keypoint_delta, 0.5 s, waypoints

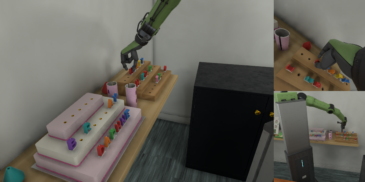R -50 366 907, 1 100 -3, -95 2 32, 11, tips 15 28 125, 15 65 126, 7 43 74, -10 40 66. Base. Camera 478, -2 48 88, 100 4 0

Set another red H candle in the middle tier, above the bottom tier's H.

R501514498502500501495499508t500499500i500500500m500500500r500500500
